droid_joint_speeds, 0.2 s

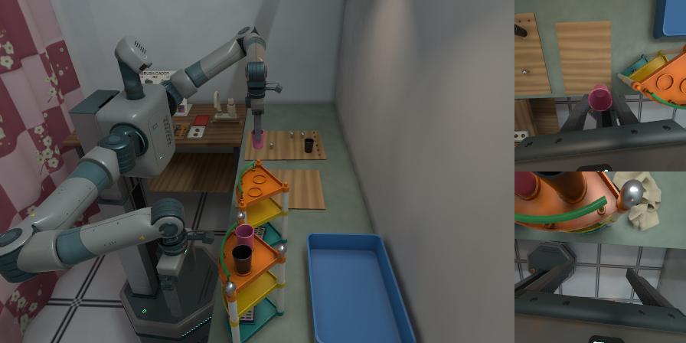R joints 83 96 -72 117 95 -99 21, 384 -580 255, 0 0 -100, 0 -100 0, 128. L joints 120 30 -100 116 115 -84 93, 490 98 353, 0 1 -100, 19 -98 -1, 52. Torso joints 752. Base. Camera 668 -1091 1031, -12 80 -59, 99 14 -2

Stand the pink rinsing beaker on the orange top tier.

[-0.01, 0.00, -0.01, 0.01, -0.01, 0.02, 0.00, 0.00, 0.04, -0.54, 0.12, -0.51, 0.15, -0.07, 0.04, 0.61, 0.006, 0.000, 0.000, 0.00]
